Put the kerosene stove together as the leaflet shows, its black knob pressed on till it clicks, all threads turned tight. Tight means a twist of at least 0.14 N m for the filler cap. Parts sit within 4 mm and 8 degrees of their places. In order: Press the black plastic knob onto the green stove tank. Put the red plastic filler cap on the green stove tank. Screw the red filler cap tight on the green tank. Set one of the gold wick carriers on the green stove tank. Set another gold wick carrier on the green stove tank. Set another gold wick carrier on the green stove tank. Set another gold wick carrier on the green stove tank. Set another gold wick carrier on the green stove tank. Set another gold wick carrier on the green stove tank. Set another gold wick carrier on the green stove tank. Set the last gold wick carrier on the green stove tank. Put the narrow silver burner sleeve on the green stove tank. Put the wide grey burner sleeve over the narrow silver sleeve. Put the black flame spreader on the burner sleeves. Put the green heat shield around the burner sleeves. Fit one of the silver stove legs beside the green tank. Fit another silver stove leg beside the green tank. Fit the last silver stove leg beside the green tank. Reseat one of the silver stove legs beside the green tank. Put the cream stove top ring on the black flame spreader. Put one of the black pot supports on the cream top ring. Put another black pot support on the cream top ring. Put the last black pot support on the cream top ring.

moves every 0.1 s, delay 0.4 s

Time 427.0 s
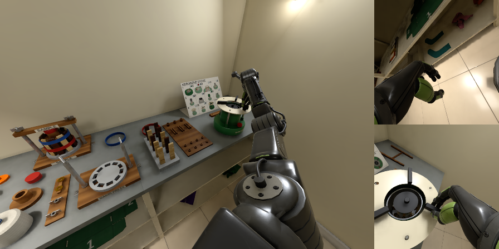C535 R589592433490599510588504548006t515535624i524556625m507557624r490543555l478541551e570569343 L405734208494597478567487426030t515476624i523431625m506431625r490460566l479461559e465633164 E454535

hold
hold
hold
R498501500
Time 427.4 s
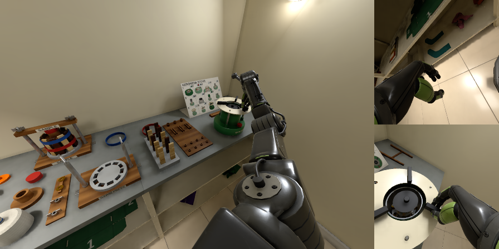C535 R589593433490599511588503547006t515536624i524556625m507557624r490543555l478541551e570570344 L406734209494597478567487426030t515476624i523431625m506431625r490460566l479461559e465633165 E454535

R499496500500500500500
R500493499
R500489498
R499488497t505525490
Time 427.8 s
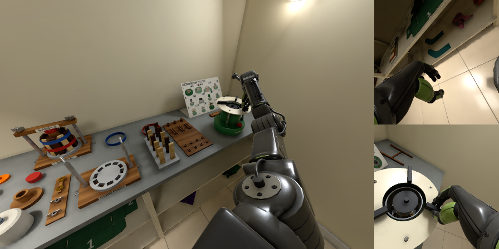C535 R590594433490599511588504547006t515536624i524556625m507557624r490543555l478541551e570570343 L406734209494597478567487426030t515476624i523431625m506431625r490460566l479461559e465633165 E454535

hold
R499496498500500499500
hold
hold
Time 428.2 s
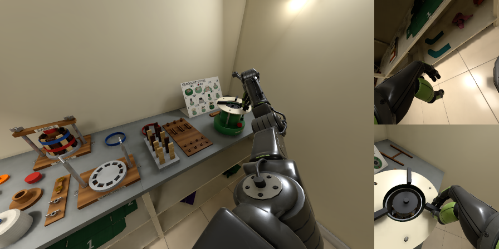C535 R590591433490599511588504547006t515536624i524556625m507557625r490543555l478541551e570569342 L405734208494597478567487426030t515476624i523431625m506431625r490460566l479461559e465633164 E454535

hold
hold
hold
R499501499502500499500
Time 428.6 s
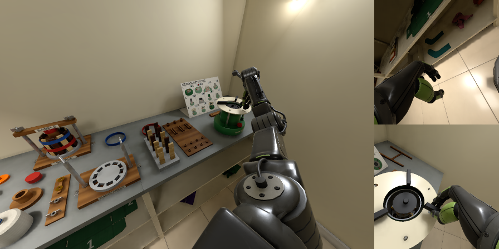C535 R590590433491599511588503548006t515536624i524557625m507557625r490543555l478541551e570568343 L405734208494597478567487426030t515476624i523431625m506431625r490460566l479461559e465633164 E454535

R499504499504500497500
R499507498503500497500
R498507498502499498500
R498507499
R499508499
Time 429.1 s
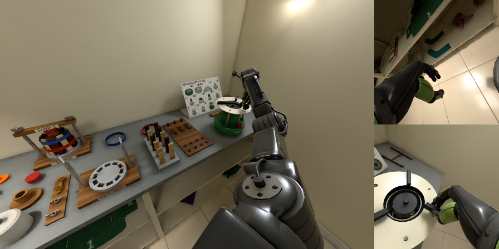C535 R590591433492599513588501547006t515536624i524557625m507557625r490543555l478541551e571569342 L406734208494597478567487426030t515476624i523431625m506431625r490460566l479461559e465633164 E454535

R498506500
R498503499
R499500499
hold
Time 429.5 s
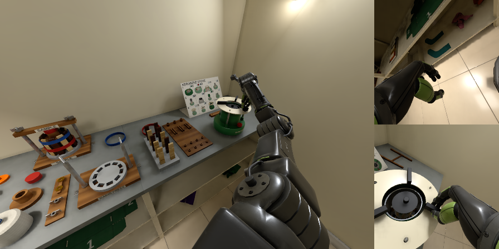C535 R590595433495599515588497548006t515536624i524557625m507557625r490543555l478541551e575571340 L405734208494597478567487426030t515476624i523431625m506431625r490460566l479461559e464633164 E454535

hold
hold
hold
R498498500
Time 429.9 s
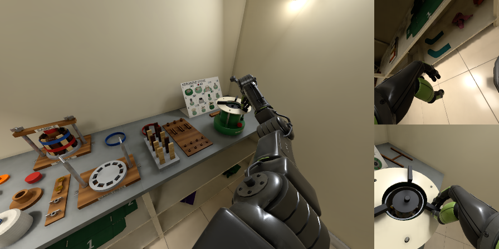C535 R589596433494599515588498548006t515536624i524557625m507557625r490543555l478541551e575571339 L405734208494597478567487426030t515476624i523431625m506431625r490460566l479461559e465633164 E454535

R498498501
R498499501
R499498501499500499500
R499498500498500498500
R498498500497500498500
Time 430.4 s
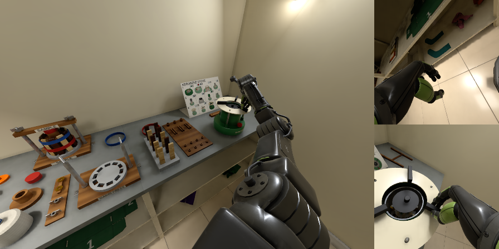C535 R589596433494599515588498548006t515536624i524557625m507557625r490543555l478541551e575571340 L405734208494597478567487426030t515476624i523431625m506431625r490460566l479461559e464633164 E454535

R498499499497500498500
R499498499498500499500
R500498499498500499500
R499498499499500499500
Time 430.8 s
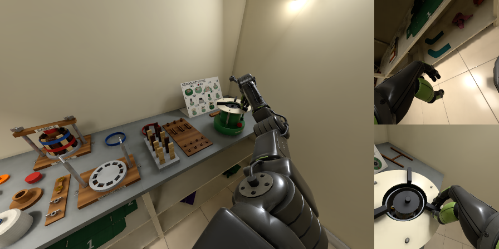C535 R589596434496599514588497548006t515536624i524557625m507557624r490543555l478541551e572571341 L405734208494597478567487426030t515476624i523431625m506431625r490460566l479461559e465633164 E454535

hold
hold
hold
hold
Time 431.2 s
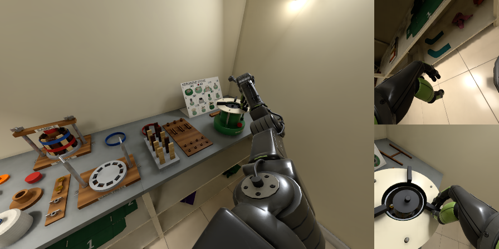C535 R589596434497599510588497548006t515536624i524557625m507557624r490543555l478541551e569571343 L405734208494597478567487426030t515476624i523431625m506431625r490460566l479461559e465633164 E454535

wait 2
Rt502513496i499494498m499494498
Rt500499500i500499500m500499500
R500497499t500498500i500502500m500502500
Rt500496500i500504500m500504500
R499498499t500491500i500512500m500511500r500499502l500500501
R499496499t500486500i499515500m500514500r500498506l500499504
R499486498t500490500r500499504l500499503
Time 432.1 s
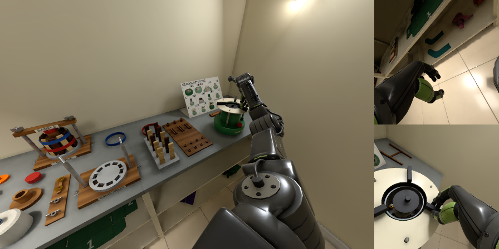C535 R589596434498599510588497548008t515535624i525557626m507558625r490543555l478541551e569571343 L405734208494597478567487426030t515476624i523431625m506431625r490460566l479461559e465633164 E454535

R499475497501501499500i499505500r500498504l501498505
R496465493504501493500r500499505l501500503
R493458489507501486500l500500503
R492452484510502481500r500501503l500500502e520493489
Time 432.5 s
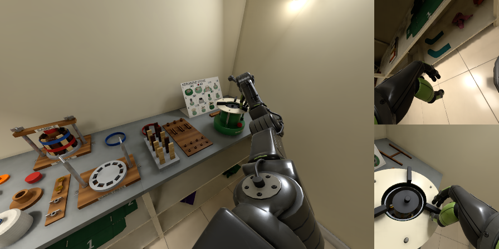C535 R589595434498599510588497548028t515525624i524568626m507568625r490541558l478541553e569570343 L405734208494597478567487426030t515476624i523431625m506431625r490460566l479461559e465633164 E454535

R490448481512503478500r500500502l501499502
R488454478511502479500l501500501
R488462475510502483500l500500501
R489477473506501490500
